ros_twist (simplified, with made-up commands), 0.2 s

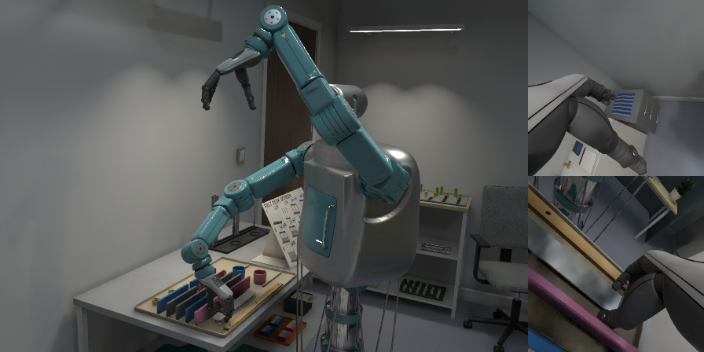R 428 -52 25, 6 -6 -100, -67 73 -8, 25, tips 15 19 124, 16 74 126, 6 44 74. L 478 184 705, 0 0 -100, -100 0 0, 96, tips 15 12 123, 21 -106 124, 4 -106 125. Base. Camera 807 1299 750, -35 -92 -18, -94 35 4

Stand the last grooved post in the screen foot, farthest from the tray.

right_twist: {linear: {x: 0.001, y: 0.000, z: -0.009}, angular: {x: -0.02, y: -0.01, z: 0.00}}
right_gripper: {position: 0.025}
right_thumb: {thumb_x: 0.000, thumb_y: 0.000, thumb_z: 0.000}
right_index: {index_x: 0.000, index_y: 0.000, index_z: 0.000}
right_middle: {middle_x: 0.000, middle_y: 0.000, middle_z: 0.000}
left_twist: {linear: {x: 0.000, y: 0.000, z: 0.000}, angular: {x: 0.00, y: 0.00, z: 0.00}}
left_gripper: {position: 0.096}
left_thumb: {thumb_x: 0.000, thumb_y: 0.000, thumb_z: 0.000}
left_index: {index_x: 0.000, index_y: 0.000, index_z: 0.000}
left_middle: {middle_x: 0.000, middle_y: 0.000, middle_z: 0.000}
cmd_vel: {linear: {x: 0.000, y: 0.000}, angular: {z: 0.00}}
